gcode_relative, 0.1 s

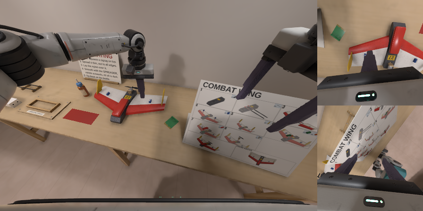R 325 -260 288, 0 0 -100, -98 -20 0, 98. L 561 86 118, 0 0 -100, -2 100 0, 0. Base. Head 0 49. Camera 148 -1 505, 66 0 -75, 0 -100 0

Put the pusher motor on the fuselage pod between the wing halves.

T1 G91 G1 X0.3 Y0.0 Z-0.2
T2 G91 G1 X0.0 Y0.0 Z0.0 A0.0 B0.0 C0.0 S0.3
M100 (base) 2.7 -0.2 -2.4
